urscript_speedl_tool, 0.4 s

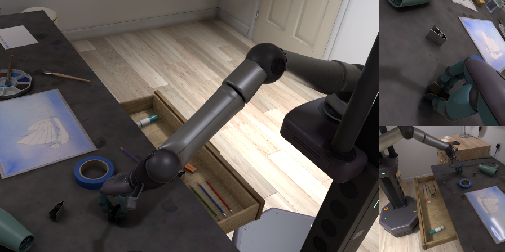R -104 844 688, 0 100 0, -93 0 37, 12, tips 15 33 124, 24 61 125, 6 60 125, -9 40 61, -21 40 55. Camera 1628, 7 62 78, 99 -11 0

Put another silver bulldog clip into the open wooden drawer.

speedl(in_tool([-0.028, -0.001, -0.103, 0.00, 0.00, 0.00]), a=5)
rq_move(255)
set_thumb([0.000, 0.000, 0.000])
set_index([0.000, 0.000, 0.000])
set_middle([0.000, 0.000, 0.000])
set_ring([0.000, 0.001, -0.004])
set_little([-0.001, 0.002, -0.006])
